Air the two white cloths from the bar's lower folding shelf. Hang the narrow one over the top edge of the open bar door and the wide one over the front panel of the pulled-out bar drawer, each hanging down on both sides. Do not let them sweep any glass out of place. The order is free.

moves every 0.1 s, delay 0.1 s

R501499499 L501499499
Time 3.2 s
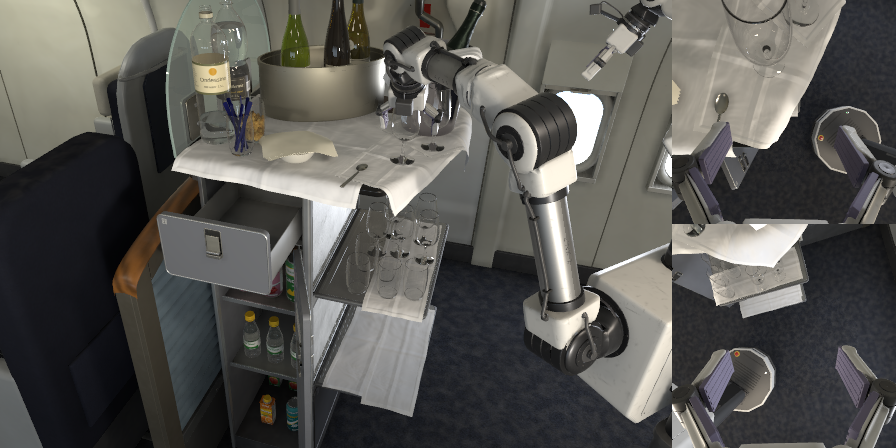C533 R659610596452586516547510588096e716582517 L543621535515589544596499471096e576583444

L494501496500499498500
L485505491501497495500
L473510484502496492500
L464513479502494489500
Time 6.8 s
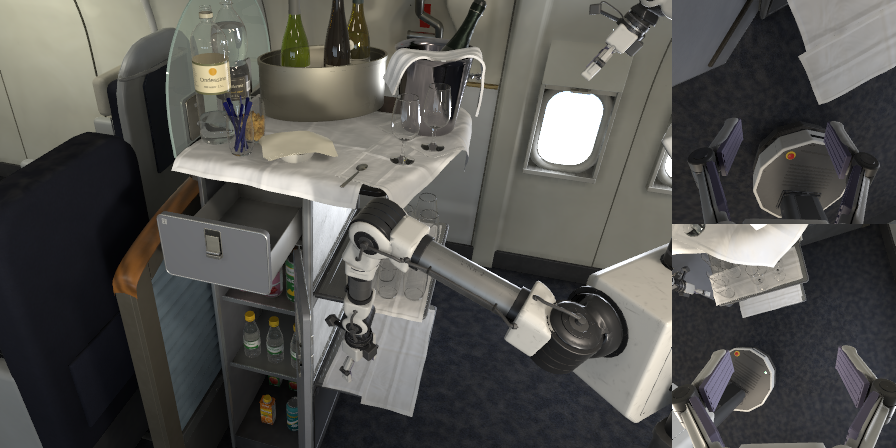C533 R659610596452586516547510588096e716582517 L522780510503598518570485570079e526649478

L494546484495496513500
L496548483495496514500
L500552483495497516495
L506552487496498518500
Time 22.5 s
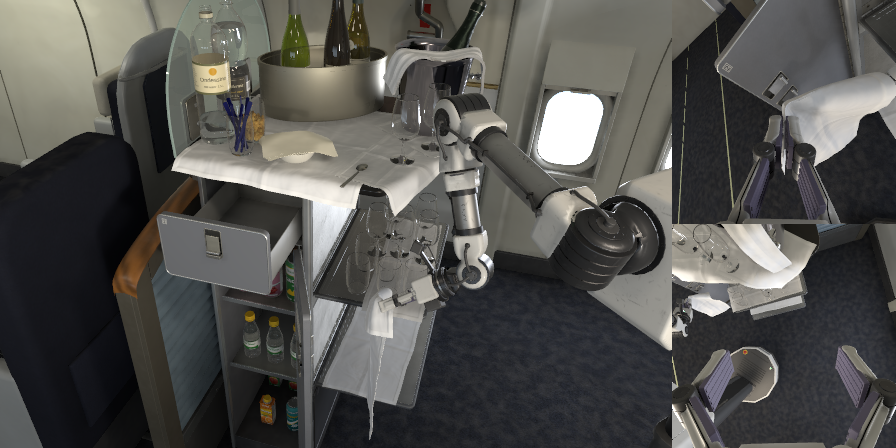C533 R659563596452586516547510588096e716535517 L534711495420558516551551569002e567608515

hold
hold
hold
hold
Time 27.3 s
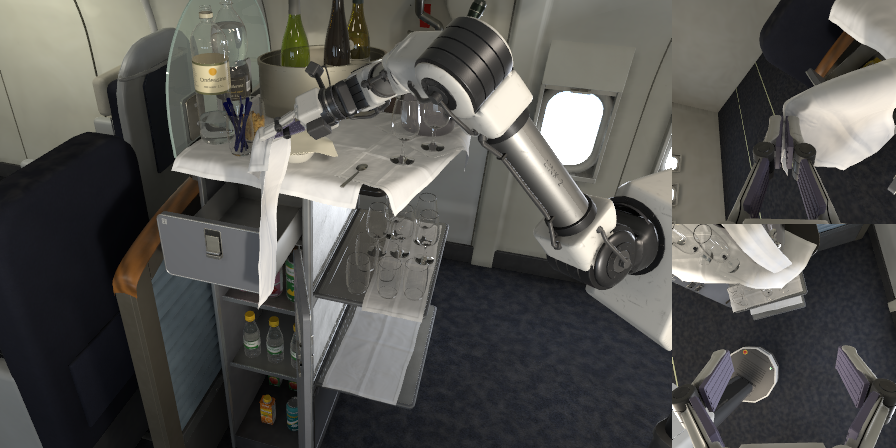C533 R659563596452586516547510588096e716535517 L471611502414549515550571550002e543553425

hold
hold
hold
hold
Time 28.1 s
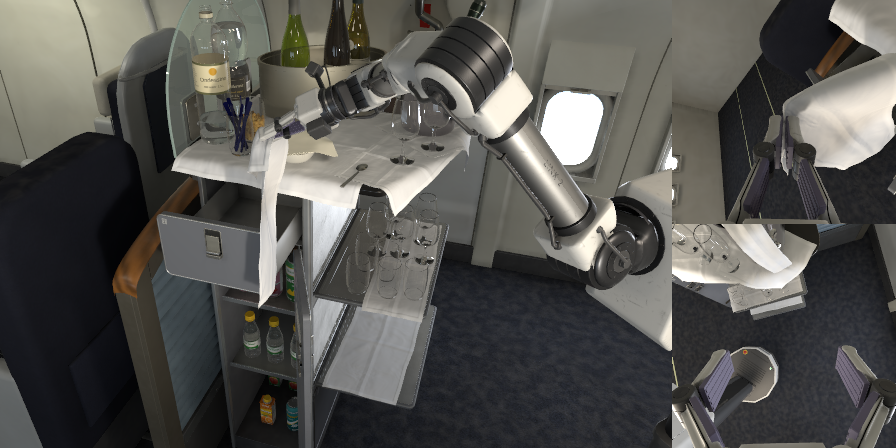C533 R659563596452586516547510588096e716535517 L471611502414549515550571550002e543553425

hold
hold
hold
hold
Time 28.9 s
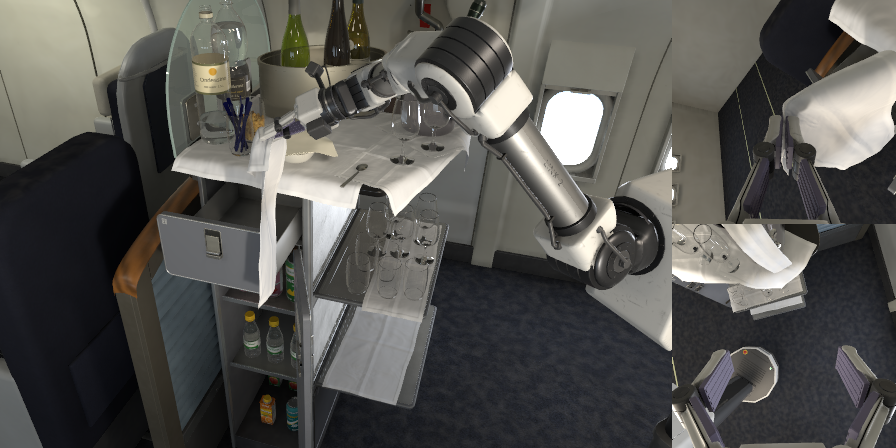C533 R659563596452586516547510588096e716535517 L471611502414549515550571550002e543553425

L502510501501501499500
L502522504502502497500
L502535505503503496500
L503543506504503496500
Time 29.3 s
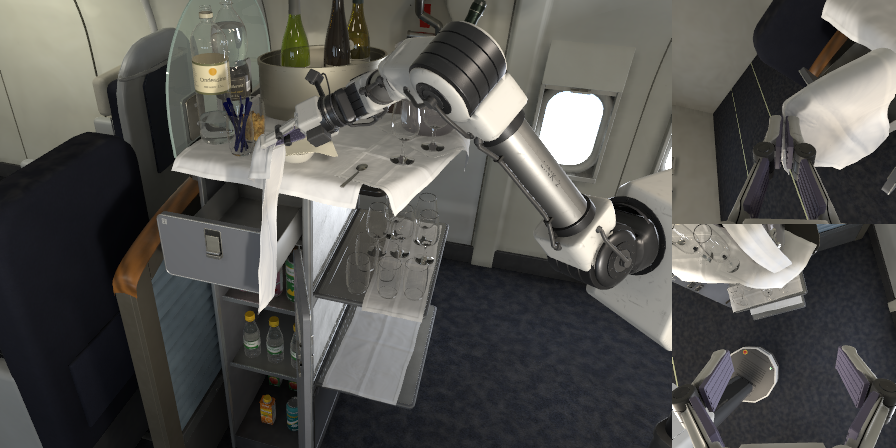C533 R659563596452586516547510588096e716535517 L472616502415551517552569550002e541554426

L504549505505502496500
L505552505505501495500
L507554505506500495500
L508554505507498496500
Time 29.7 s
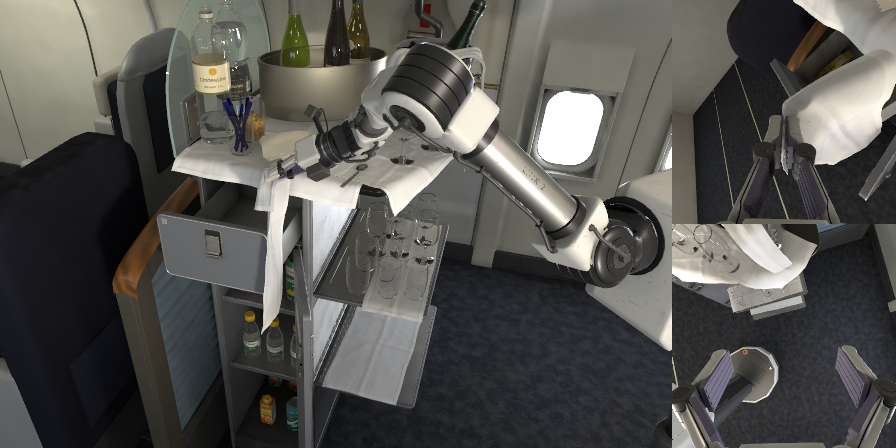C533 R659563596452586516547510588096e716535517 L473638505420555523558562554002e533562429

L512553505508497496500
L516551506510497495500
L521547506513497493500
L525544506515497492500
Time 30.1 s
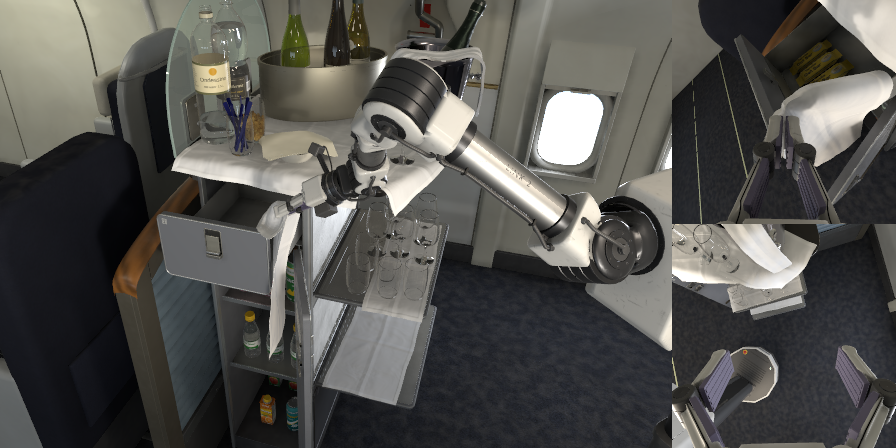C533 R659563596452586516547510588096e716535517 L476658508422557526559553562002e528570439

L526539504516497491500
L526534503516497490500
L527530502516497489500
L528530502515497488500
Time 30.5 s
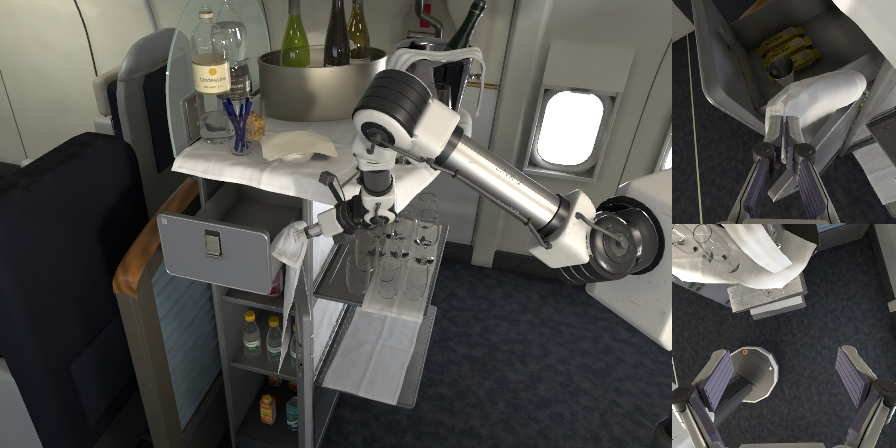C533 R659563596452586516547510588096e716535517 L488676510429560536561527574002e524576447

L531534502514497488500
L531539503513498489500
L525544503509499492500
L516547502505499495500
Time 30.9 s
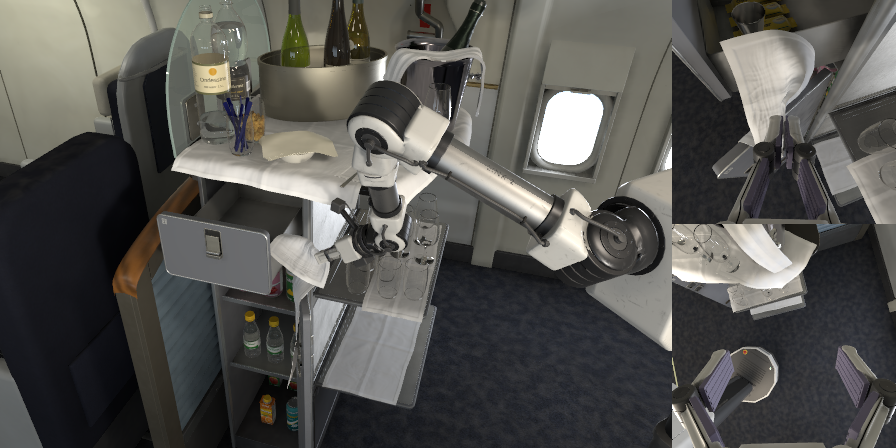C533 R659563596452586516547510588096e716535517 L499692511437563545560503580002e523584456

L509548500500499498500
L505547499497500500500
L503543501495502503500
L502540503494504504500
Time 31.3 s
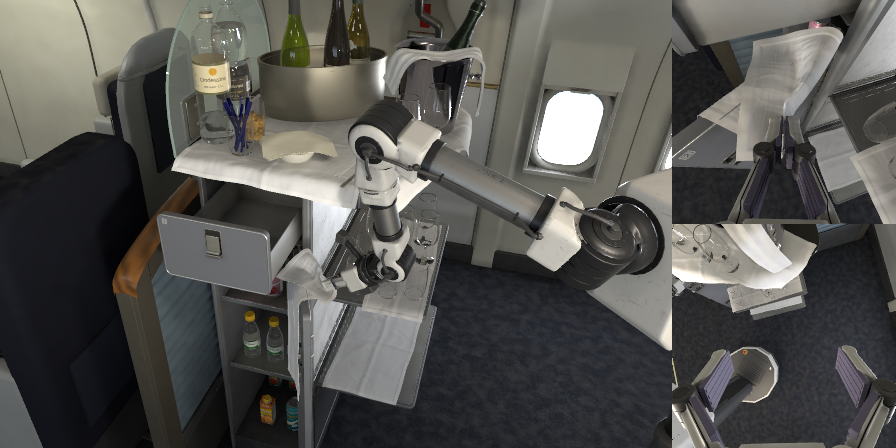C533 R659563596452586516547510588096e716535517 L502712511438565545560502580002e524598473

L501537503493504505500
L501535501493503505500
L501530499494502504500
L501524498496501503540
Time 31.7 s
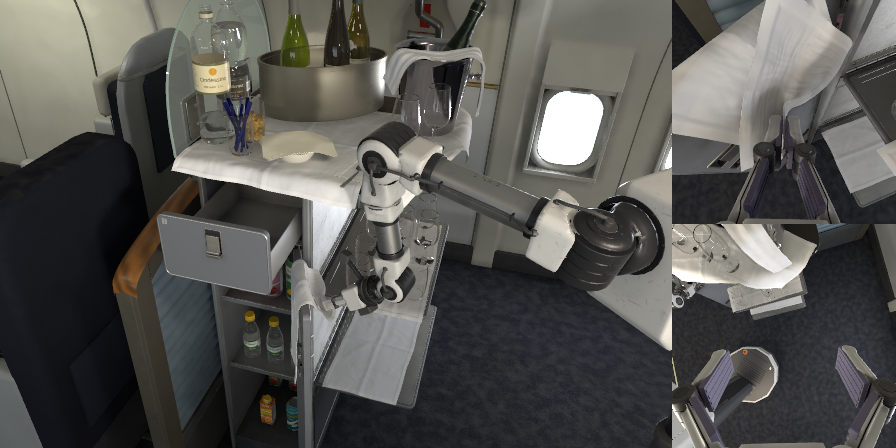C533 R659563596452586516547510588096e716535517 L503727513436564542563514576002e529613486

L501513498498500502540
L501503498499500500540
L501499499500500500530
hold
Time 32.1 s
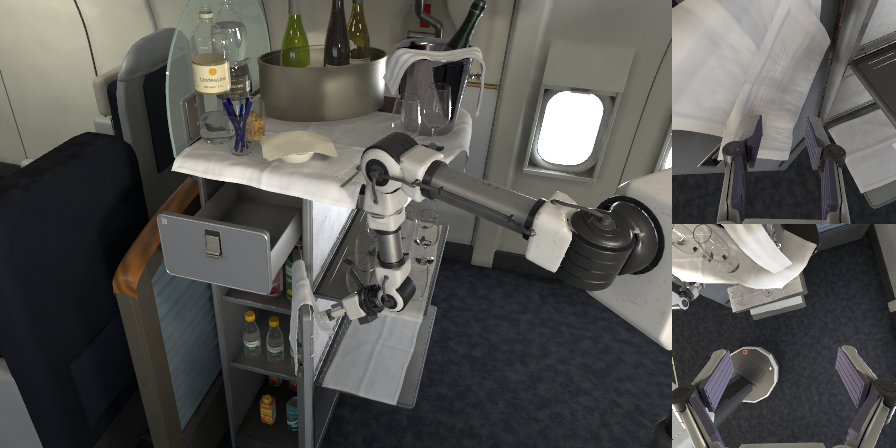C533 R659563596452586516547510588096e716535517 L503733512435564540563517575048e531619490

hold
hold
hold
hold
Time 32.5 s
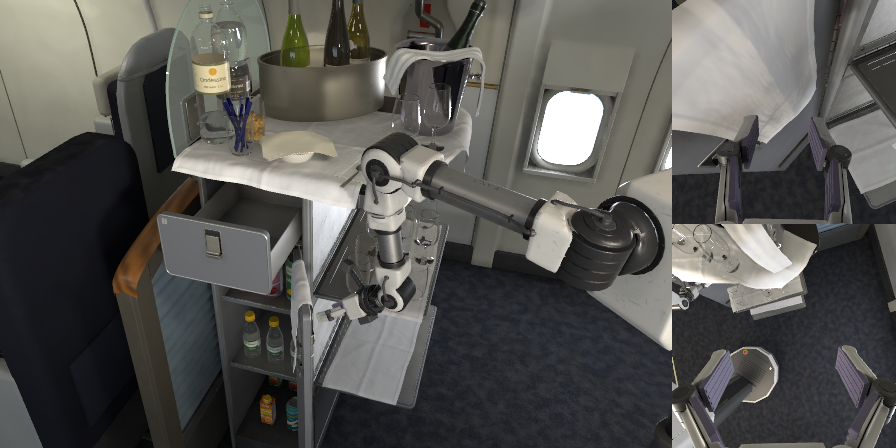C533 R659563596452586516547510588096e716535517 L503733512435564540563517575050e531620490

hold
hold
hold
L500498499
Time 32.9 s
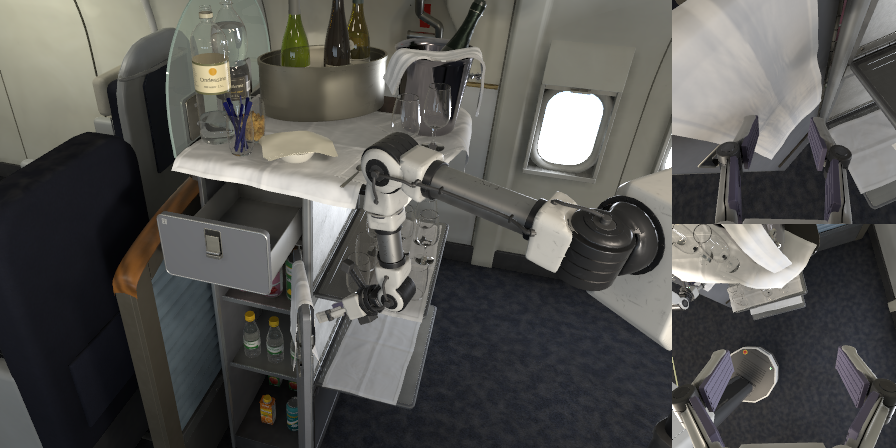C533 R659563596452586516547510588096e716535517 L503733512435564540563517575050e531620490

hold
hold
hold
hold
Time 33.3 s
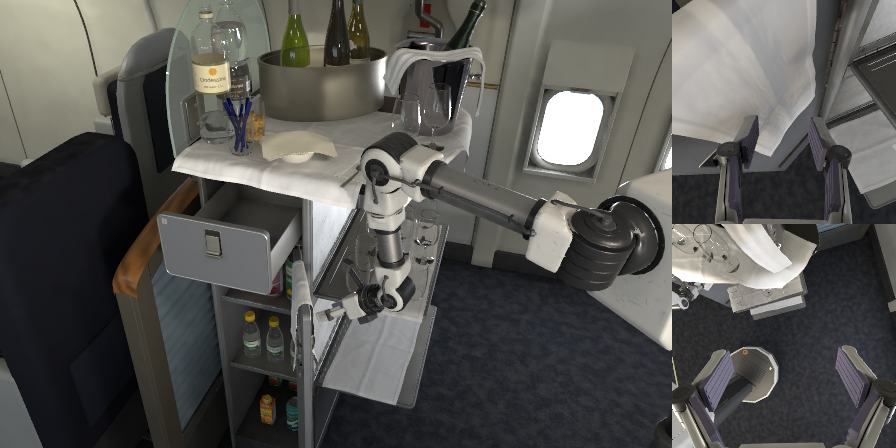C533 R659563596452586516547510588096e716535517 L502732512435564540563517575050e531619490

hold
hold
hold
hold
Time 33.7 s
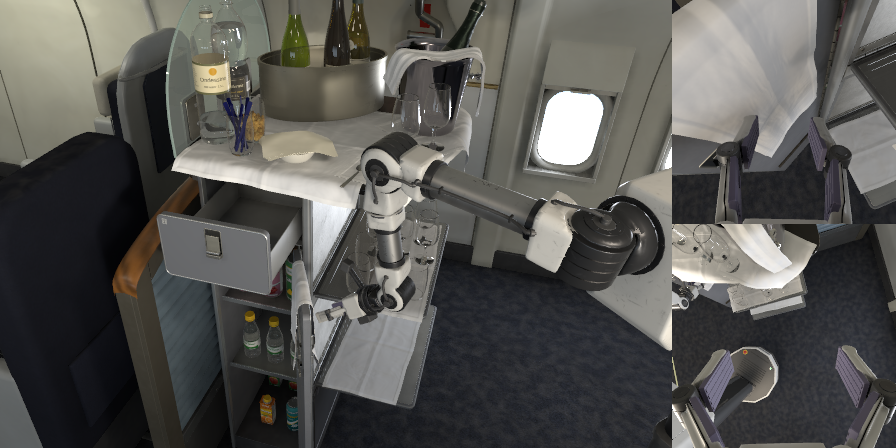C533 R659563596452586516547510588096e716535517 L502732512435564540563517575050e531619490

hold
hold
hold
hold
L509505501498499497504
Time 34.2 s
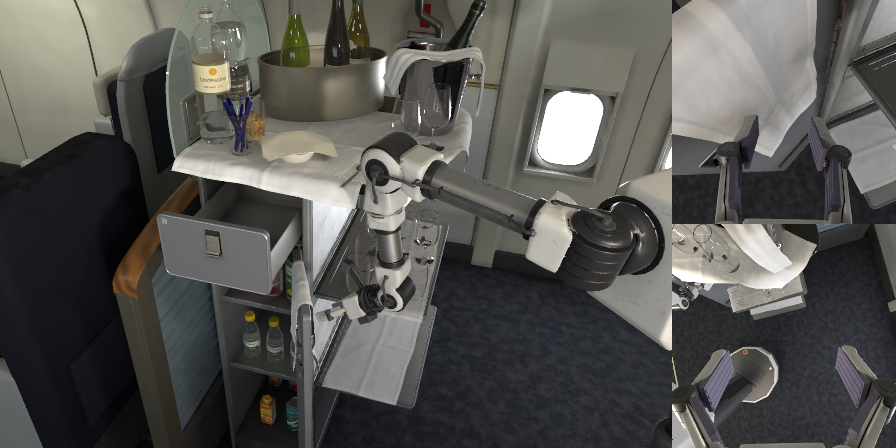C533 R659563596452586516547510588096e716535517 L502732512435564540563517575050e531619490

L518511502496497495508
L524511498494494493500
L525506494493491494503
L528500494493489498500
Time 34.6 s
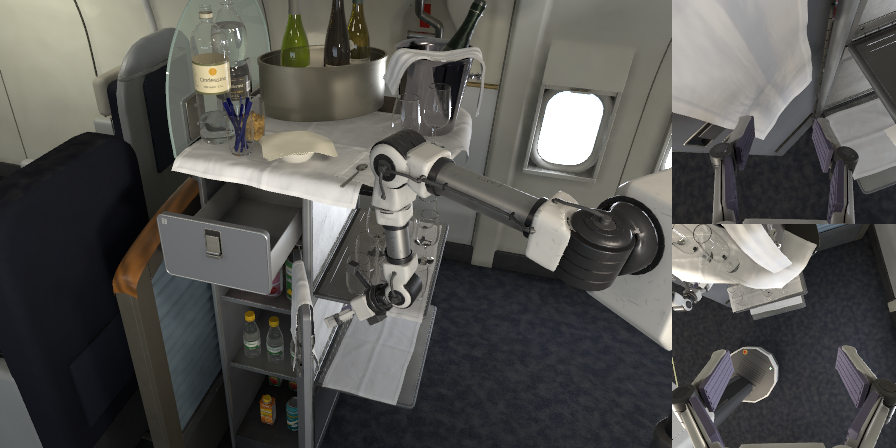C533 R659563596452586516547510588096e716535517 L508736512437570534561517577058e535620495

L529498497493488503500
L526499500493489508500
L522503502495489512504
L517509503497490514500
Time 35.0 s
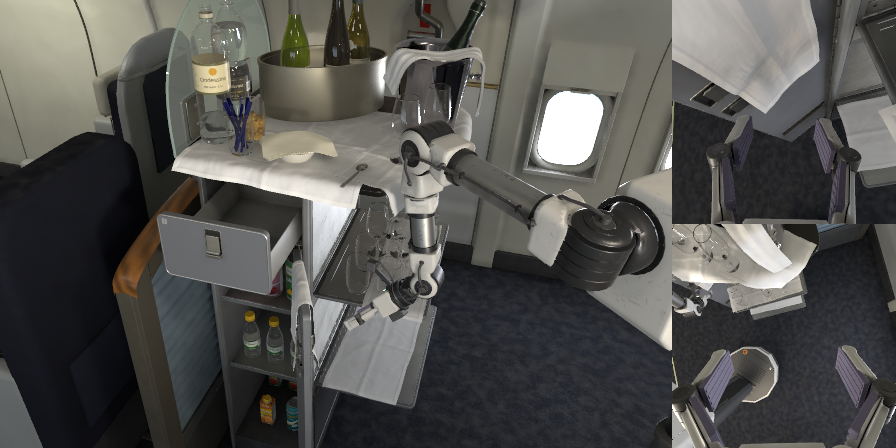C533 R659563596452586516547510588096e716535517 L520736511429569516546528584064e550620508

L513516501499492515503
L510524496500496513500
L509529491500501509500
L511525492499506502500
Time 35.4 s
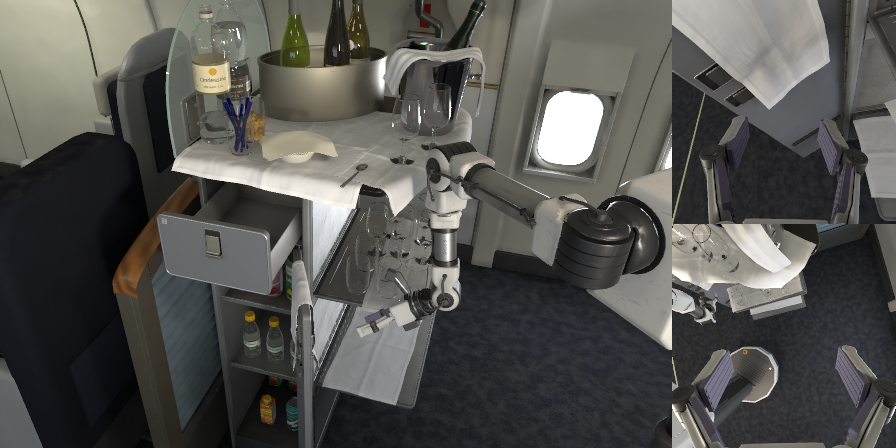C533 R659563596452586516547510588096e716535517 L525743511417556508532536588068e566634516

L514518496498510496500
L512511497499509493500
L507507497500506493500
L502503497500503496500
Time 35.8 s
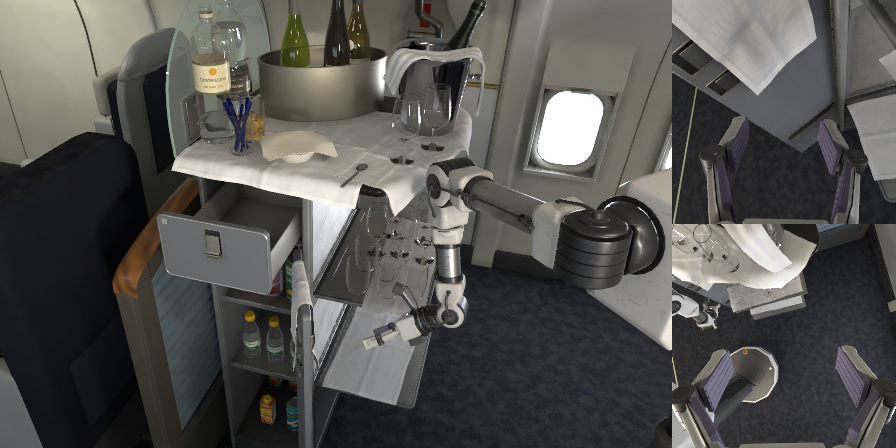C533 R659563596452586516547510588096e716535517 L530751509420558516543536583068e567643515

hold
hold
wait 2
R501500498 L501500499
R500503498e498505503 L500503499e500504500
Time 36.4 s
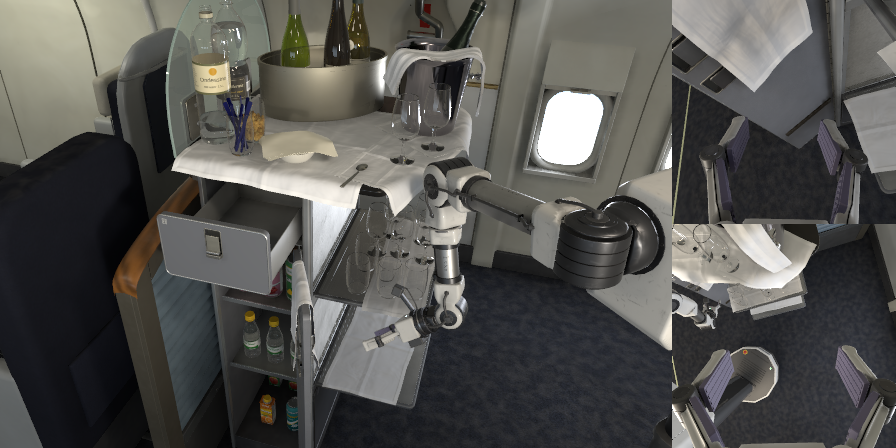C533 R659563596452586516547510588096e716535517 L530752509422560517545536582068e565643514

R500508498e498510503 L500508499e499509500
R500513498e497516503 L500513499e499514500
R500518499e498520503 L500518500e500518500
R500522499e498522503 L500522500e500522500
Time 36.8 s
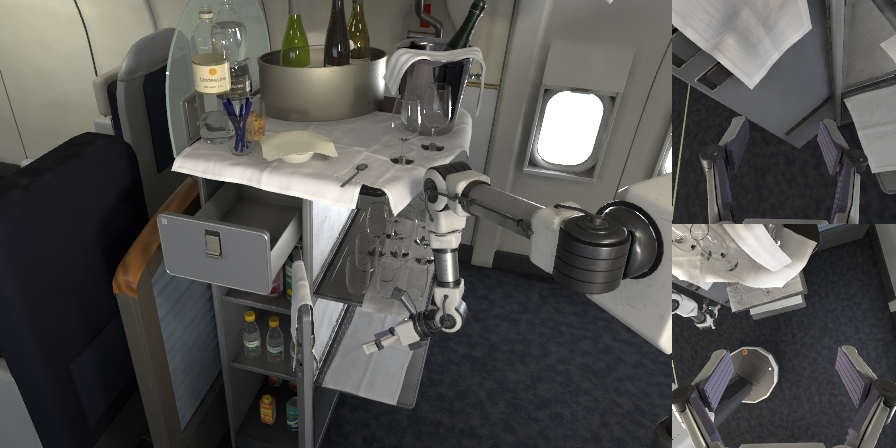C533 R659567596452586516547510588096e716538517 L530755509422560517545535582068e565646514

R500525499e499523503 L500525499e500526499
R501526498e499523502 L501526499e499526499
R501523498e499523502 L501524499e499524499
R501520498e498522503 L501521499e499521500
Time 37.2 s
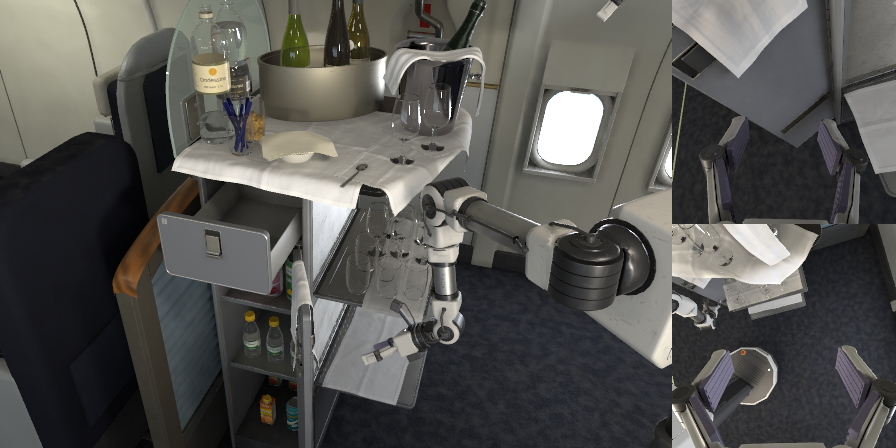C533 R659577596452586516547510588096e717547517 L530766509422560517545536582068e565656514

R500520498e498522503 L500520499e499521500
R500522498e498522503 L500521499e499522499
R500520498e498522503 L500520499e499521500
R500519499e497523503 L500520499e499520500
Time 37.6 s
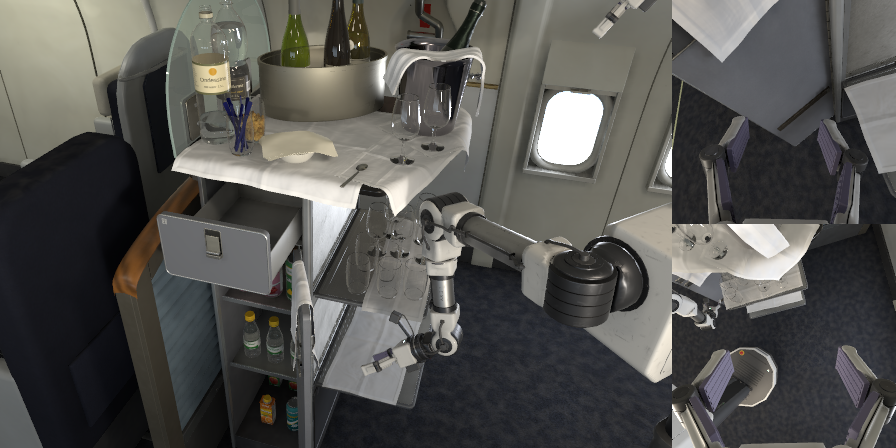C533 R659586596452586516547510588096e717556516 L530775509422560517545535582068e565665514

R500520499e497523503 L500520499e499521500
R500521498e498523503 L500521499e499521500
R501521498e498523503 L500522499e499522500
R501520498e498523503 L500521499e499521500
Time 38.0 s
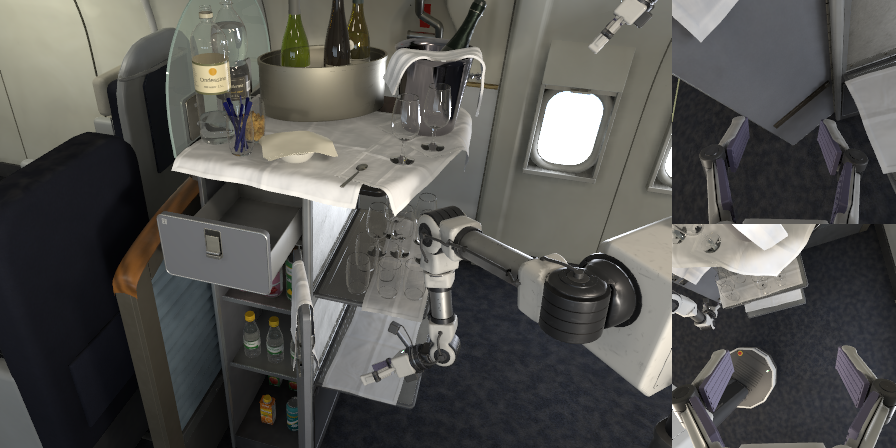C533 R659595596452586516547510588096e717565517 L530783509422560517545535582068e565674514

R500521499e498523503 L501521499e500522500
R500521498e498523503 L501520499e500521500
R500521498e498523503 L500521499e500522500
R500521498e498523503 L500521500e499522500
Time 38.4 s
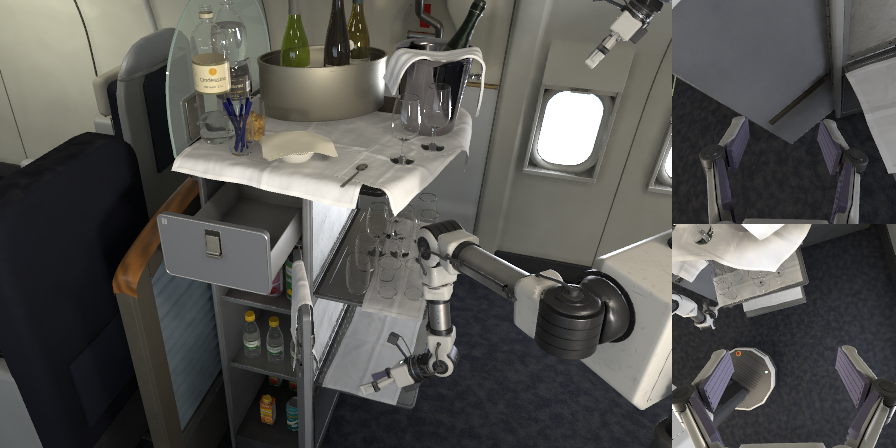C533 R659604596452586516547510588096e717574517 L530792509422560517545535582068e565683514

R500521499e498523503 L500522499e499522500
R500521499e498523503 L500521499e499522500
R501522499e498523503 L500522499e499522500
R501522498e498523503 L500522500e500522500
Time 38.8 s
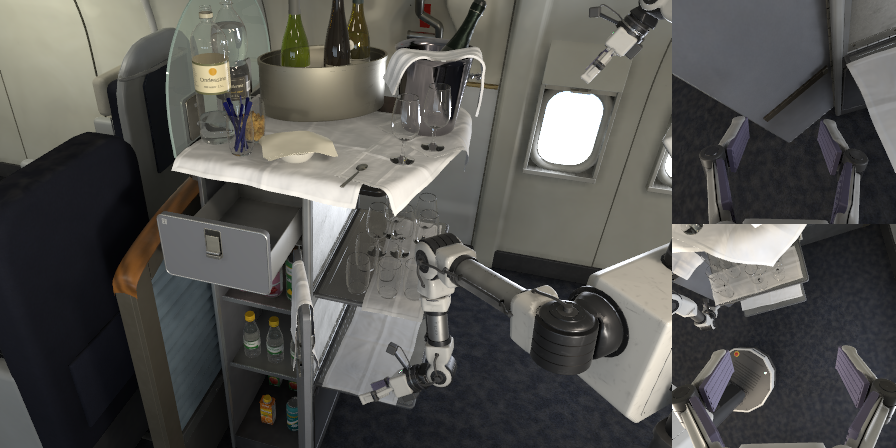C533 R659613596452586516547510588096e717583517 L530801509422560517545536582068e565692514

R501522498e498523503 L501522499e500523500
R500520498e498523503 L501521499e500521500
R500520499e498523503 L500520499e499521500
R500519499e497523503 L500519500e499520500
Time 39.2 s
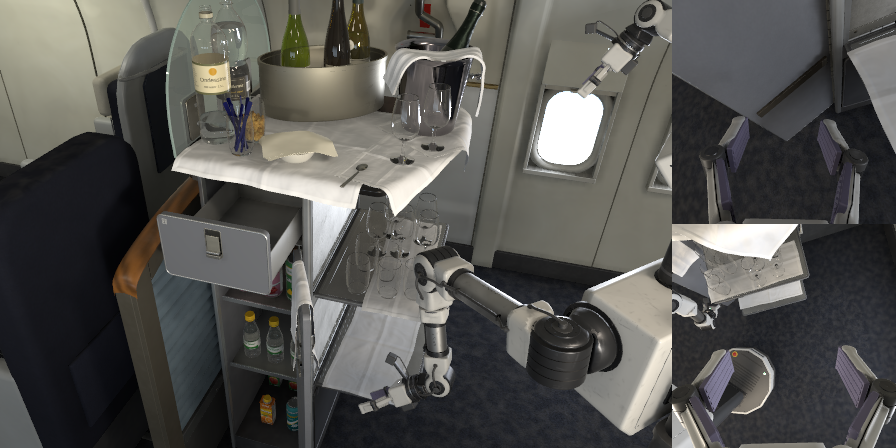C533 R659622596452586516547510588096e717592517 L530811509422560517545535582068e565701514

R500516499e497523504 L500516500e499517501
R500511498e497518503 L500511500e499512501
R500506498e497510503 L500506499
hold
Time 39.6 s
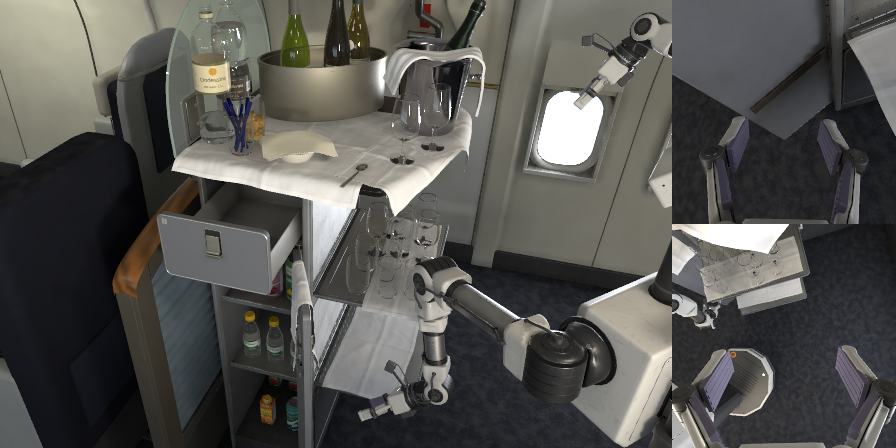C533 R659629596452586516547510588096e716601517 L530818509422560517545536582068e565708514

hold
hold
hold
L501503510501498501500
L503507520503495502500
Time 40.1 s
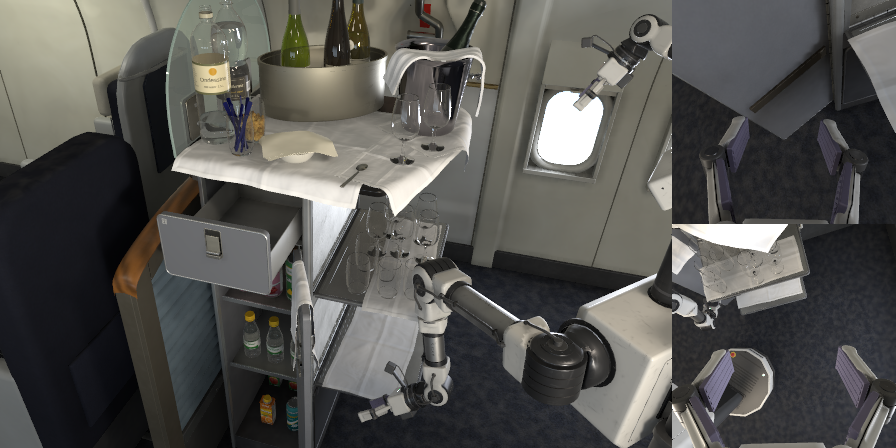C533 R659629596452586516547510588096e716601517 L530818509422560517545536582068e565709514

L506509530507493503500
L508510536511492504500
L509511543515492505500
L509512546516492504500
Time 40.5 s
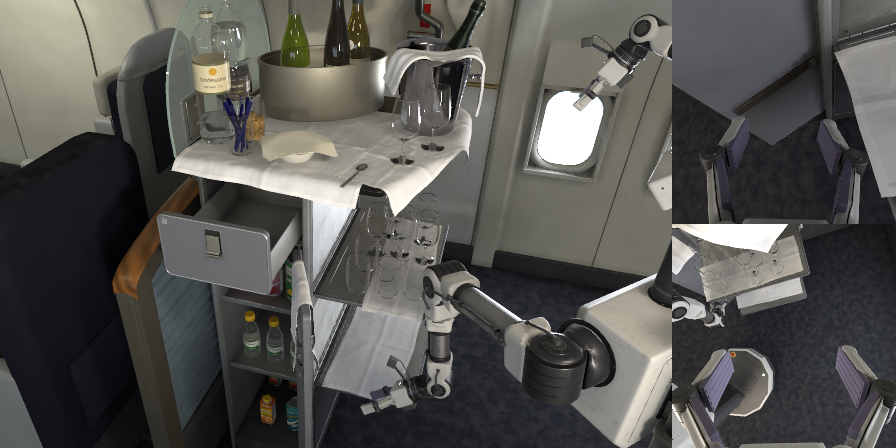C533 R659629596452586516547510588096e716601517 L532821520418555515536529588068e573713516

L509512546515494500500
L508512543514497496500
L506510535511499494500
L504507526508501495500
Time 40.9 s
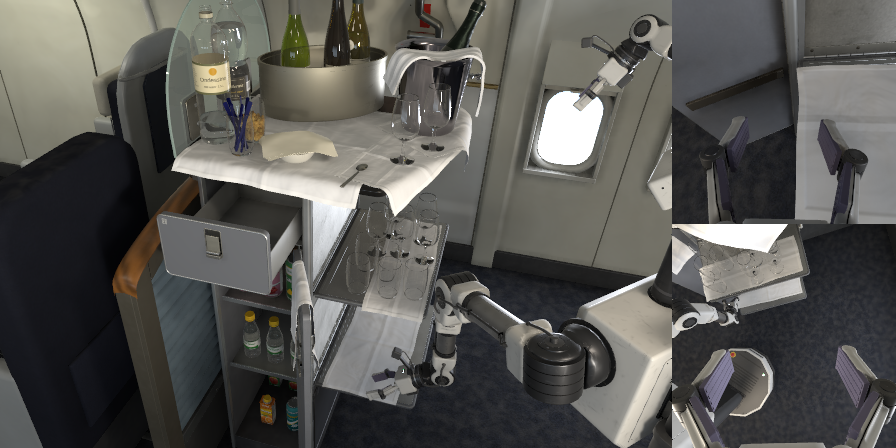C533 R659629596452586516547510588096e716601517 L536827539416551518527511596068e581721516

L502503514
L501501505502501499500
L500499500
hold
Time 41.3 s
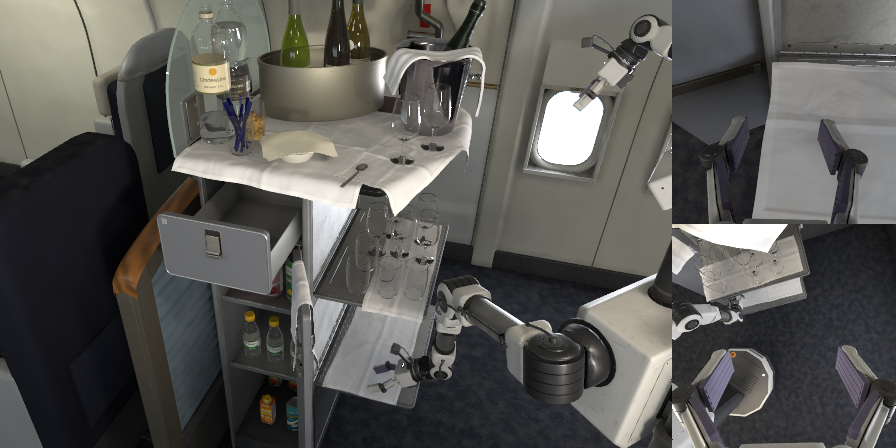C533 R659629596452586516547510588096e716601517 L537829546418553522528503596068e582723516

hold
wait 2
L499500499
hold
L499500499
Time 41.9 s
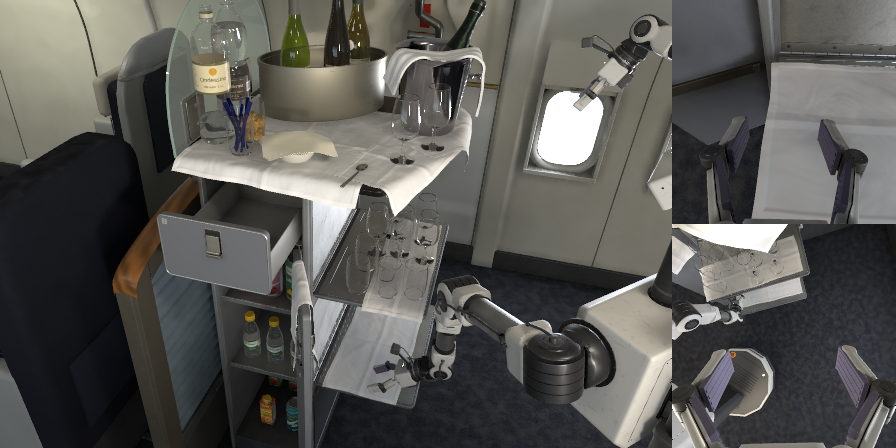C533 R659629596452586516547510588096e716601517 L537829546418553522528503596068e581723516

hold
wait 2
L499503502
L496508508501499499500
L492513513
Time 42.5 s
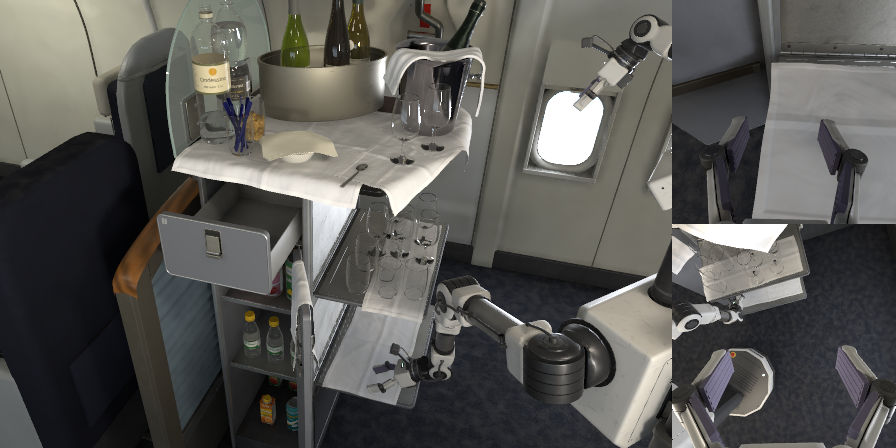C533 R659629596452586516547510588096e716601517 L537829546418553522528503596068e581724515

L490515517501499499500
L491516517
L493513514501500499500
L495509509
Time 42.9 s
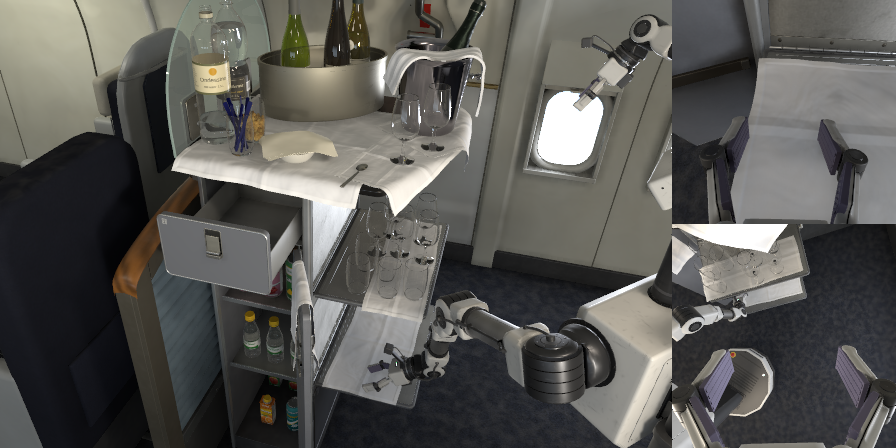C533 R659629596452586516547510588096e716601517 L533836553419554521526502597068e581733511

L497507506501500499500
L499505503
L500504501
L500503499
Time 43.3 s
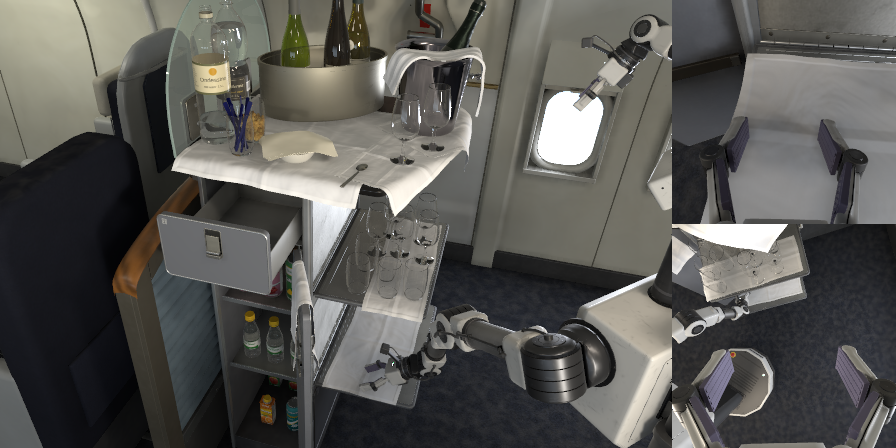C533 R659629596452586516547510588096e716601517 L532839556419555521526501597068e582740508

L500504498
hold
L500503498
L501503498500500499490
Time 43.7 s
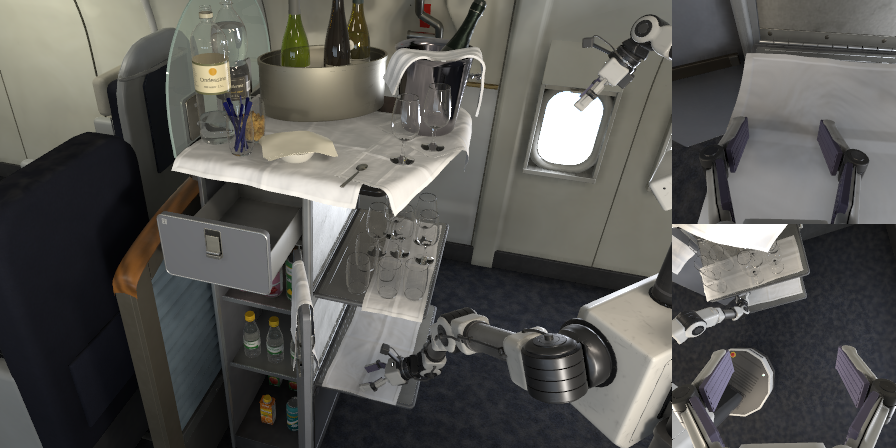C533 R659629596452586516547510588096e716601517 L532839556419554521526500597069e582741507

R499499499 L502502498
L502502498500500499490
L502503497500500499490
L502502497500500499490
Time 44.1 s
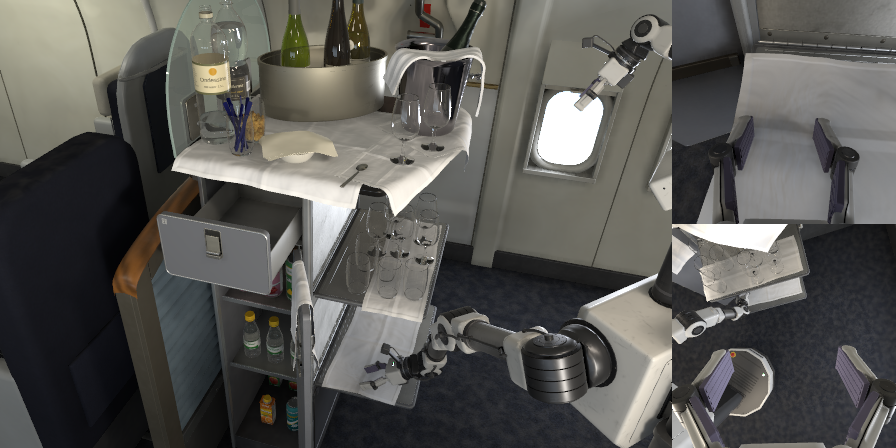C533 R659629596452586516547510588096e716601517 L532839556419554521526500597059e582741507

L502503497500500499490
L502502498500500499490
L503502497500500499490
L503502498500500499490
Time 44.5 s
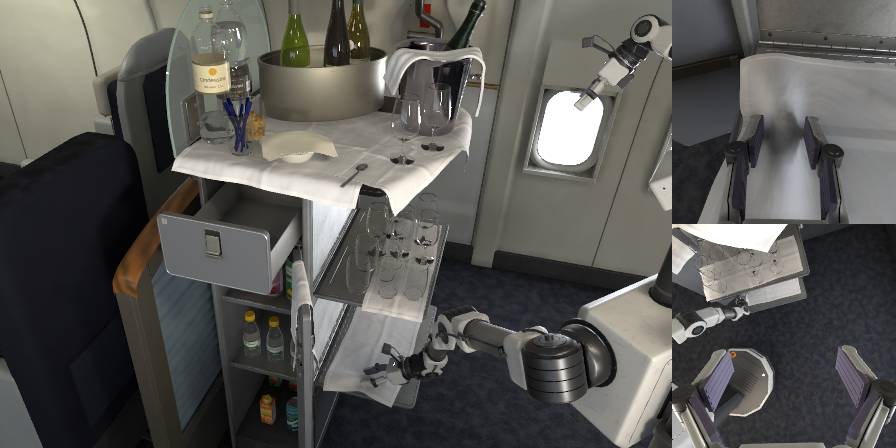C533 R659629596452586516547510588096e716601517 L532839556419554522526500597040e582740508

L502502498500500499490
L502502497500500499490
L502502497500500499490
L502502498500501499490
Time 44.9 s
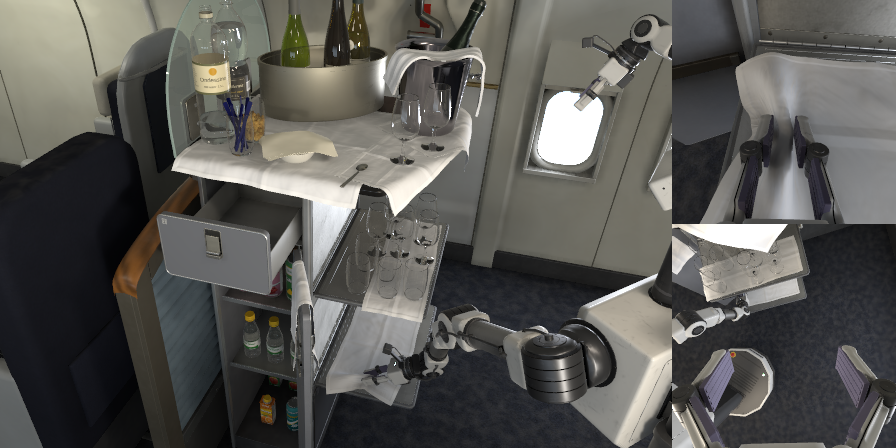C533 R659629596452586516547510588096e716601517 L533838556419554521525500597020e583739508

L501502498500501499493
L501502498500500499495
hold
hold
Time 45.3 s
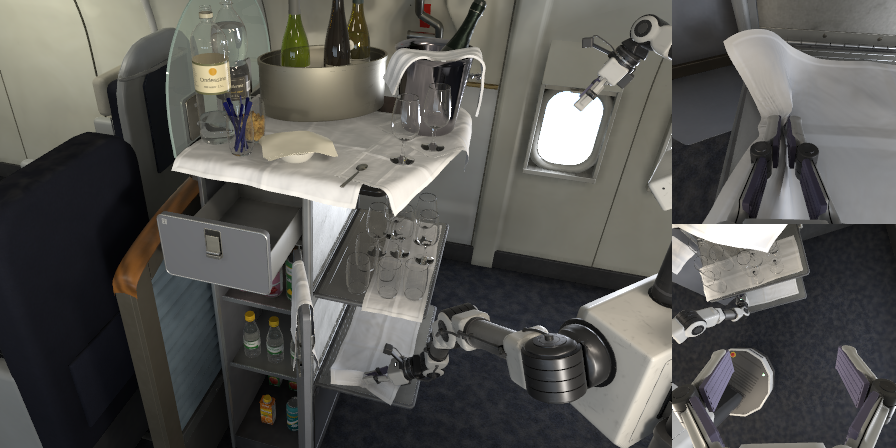C533 R659629596452586516547510588096e716601517 L534839556419554522526500596006e583739508

hold
L503496490497500500500
L507489480495500500500
L508479472493500501500
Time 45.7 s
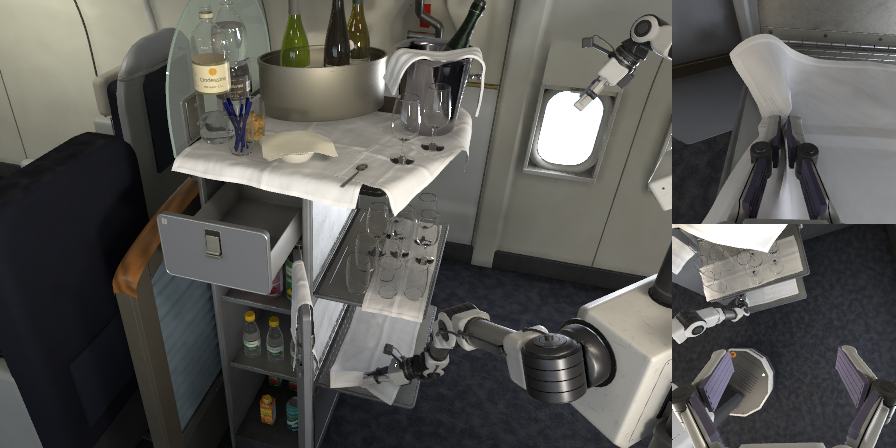C533 R659629596452586516547510588096e716601517 L534838555419554521526501597006e583738509

L508474466492500502495
L507471461492501502500
L505471457491501501500
L502471454489501502500
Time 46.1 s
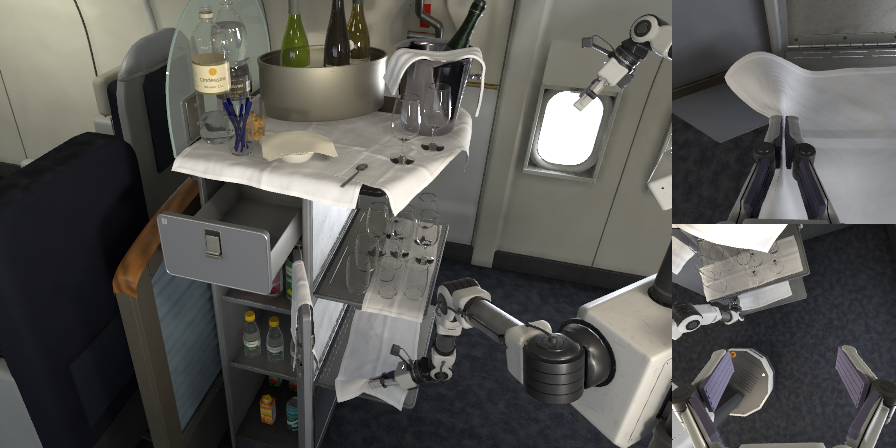C533 R659629596452586516547510588096e716601517 L537829542418555517527511596002e582722516

L499472452487502502500
L497473450486503502500
L497473450486503502500
L496471452486503502500
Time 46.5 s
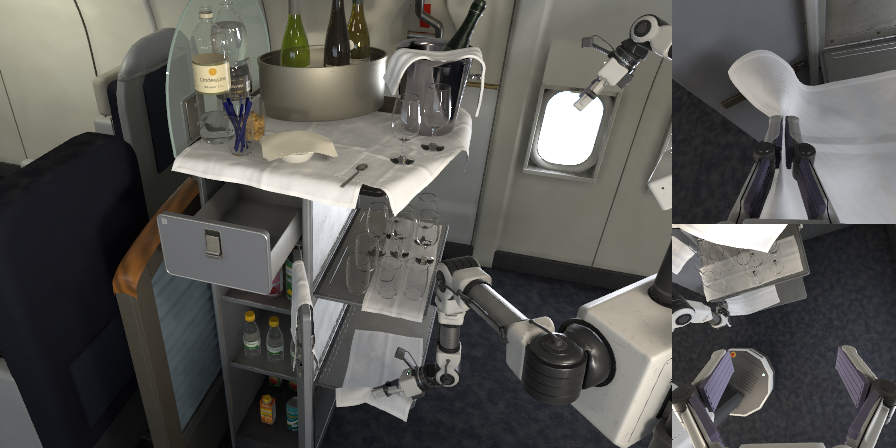C533 R659629596452586516547510588096e716601517 L537818523418556512531527591002e579709519

L496467455487503502500
L494462461489503501500
L492456466491503501500
L491452473493502501500
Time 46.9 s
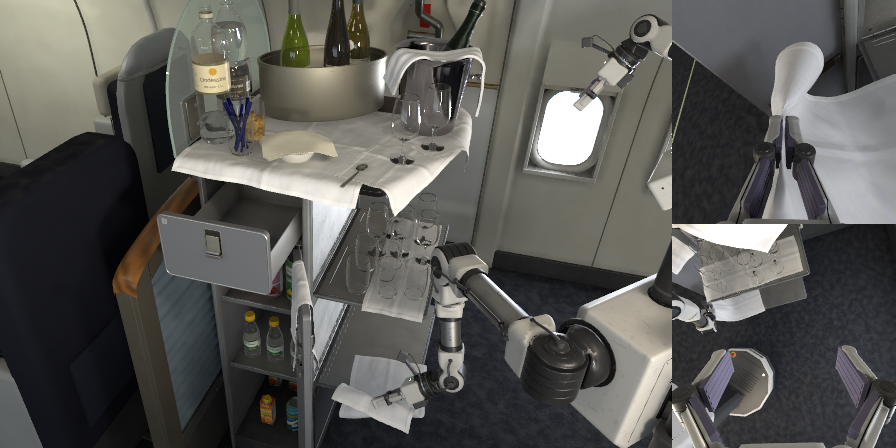C533 R659629596452586516547510588096e716601517 L535805505417556506535543583002e575699519

L491451478495501502500
L492453482
L492458484499499502500
L494466488
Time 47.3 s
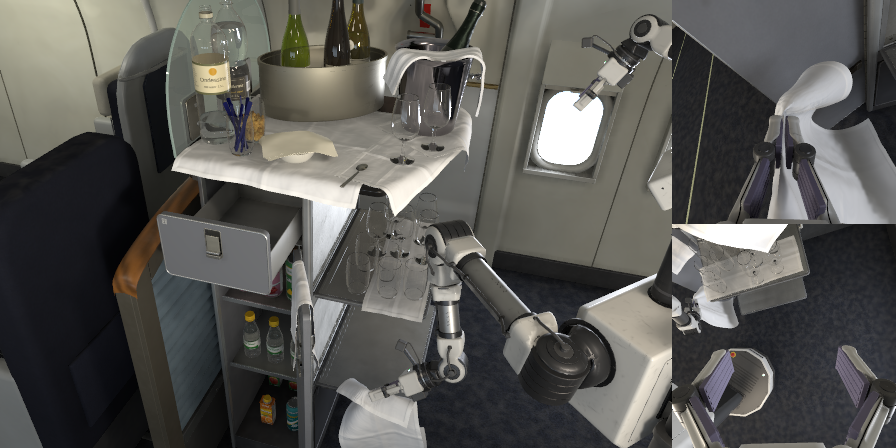C533 R659629596452586516547510588096e716601517 L532786496417555505537549579002e570682517

L495474491500499502500
L498485494
hold
L500499499
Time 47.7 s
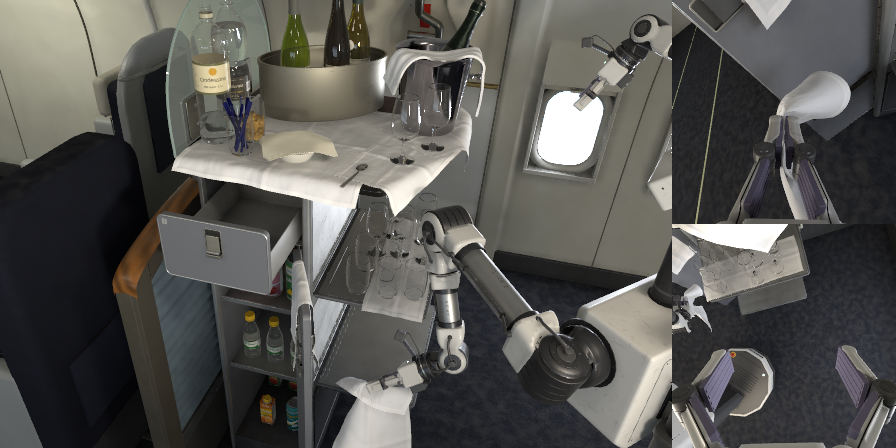C533 R659629596452586516547510588096e716601517 L530775492416554504535549580002e567672515

hold
hold
L500499499
R500497498 L500496499
